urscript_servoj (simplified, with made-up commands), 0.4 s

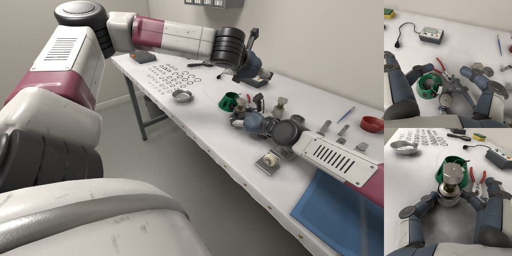R joints 108 -15 71 56 -51 -4 46, 670 355 19, 29 89 -35, 95 -23 20, 40, tips 0 -30 144, 23 78 145, 0 29 146, -23 78 145. L joints 149 65 55 116 45 58 -13, 727 374 156, 84 15 -52, 18 -98 0, 50, tips 0 32 133, 23 -101 131, 0 -35 139, -23 -102 130. Torso joints 96. Camera 227 67 386, 45 60 -66, 80 -60 0
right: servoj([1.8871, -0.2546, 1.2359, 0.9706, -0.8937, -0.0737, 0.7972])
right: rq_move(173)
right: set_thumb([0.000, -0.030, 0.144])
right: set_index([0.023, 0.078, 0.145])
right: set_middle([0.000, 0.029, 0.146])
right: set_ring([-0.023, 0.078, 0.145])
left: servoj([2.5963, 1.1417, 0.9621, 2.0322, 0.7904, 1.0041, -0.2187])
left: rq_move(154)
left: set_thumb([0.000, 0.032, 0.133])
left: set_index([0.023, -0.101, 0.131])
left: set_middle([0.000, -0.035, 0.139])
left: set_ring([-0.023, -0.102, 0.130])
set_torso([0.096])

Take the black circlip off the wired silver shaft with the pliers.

right: servoj([1.9020, -0.2540, 1.2261, 0.9794, -0.8895, -0.0655, 0.8061])
right: rq_move(203)
right: set_thumb([0.000, -0.007, 0.137])
right: set_middle([0.000, -0.007, 0.131])
left: servoj([2.6355, 1.0038, 0.9747, 1.7325, 1.3209, 1.0573, -0.5549])
left: rq_move(105)
left: set_thumb([0.000, 0.047, 0.145])
left: set_index([0.023, -0.103, 0.129])
left: set_middle([0.000, -0.046, 0.146])
left: set_ring([-0.023, -0.102, 0.129])
set_torso([0.095])
